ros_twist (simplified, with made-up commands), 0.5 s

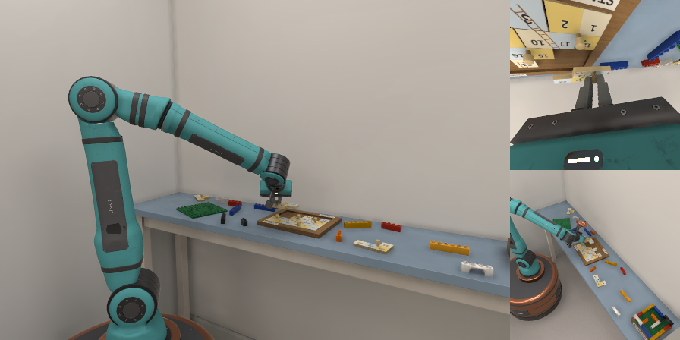R 486 -303 78, 72 24 -64, -31 95 1, 11. Camera -596 -708 373, 90 41 -15, 42 -91 0

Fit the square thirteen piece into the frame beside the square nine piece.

twist: {linear: {x: -0.001, y: -0.031, z: -0.046}, angular: {x: 0.00, y: 0.00, z: 0.00}}
gripper: {position: 0.000}
